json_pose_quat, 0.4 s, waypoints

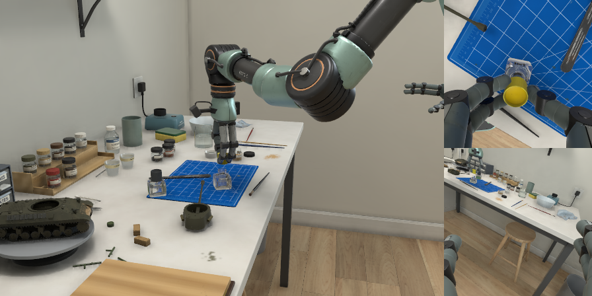R 499 -356 899, 36 92 -15, 90 -30 33, 126, tips 0 -75 146, 12 74 147, -12 74 147. L 455 446 835, 0 1 -100, 98 -17 0, 15, tips 0 16 144, 12 -16 146, -12 -16 146. Camera -452 976 1162, 83 -48 -28, -50 -86 0
{"right": {"position": [0.499, -0.356, 0.899], "rotation": [0.273, -0.544, -0.527, -0.593], "gripper": 0.126, "thumb": [0.000, -0.075, 0.146], "index": [0.012, 0.074, 0.147], "middle": [-0.012, 0.074, 0.147]}, "left": {"position": [0.455, 0.446, 0.835], "rotation": [0.004, -0.766, -0.643, -0.002], "gripper": 0.015, "thumb": [0.000, 0.016, 0.144], "index": [0.012, -0.016, 0.146], "middle": [-0.012, -0.016, 0.146]}}

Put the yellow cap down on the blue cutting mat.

{"right": {"position": [0.499, -0.357, 0.899], "rotation": [0.272, -0.544, -0.527, -0.593]}, "left": {"position": [0.471, 0.433, 0.835], "rotation": [0.004, -0.806, -0.592, -0.002], "gripper": 0.001, "thumb": [0.000, -0.014, 0.127], "index": [0.012, 0.009, 0.135], "middle": [-0.012, 0.010, 0.134]}}
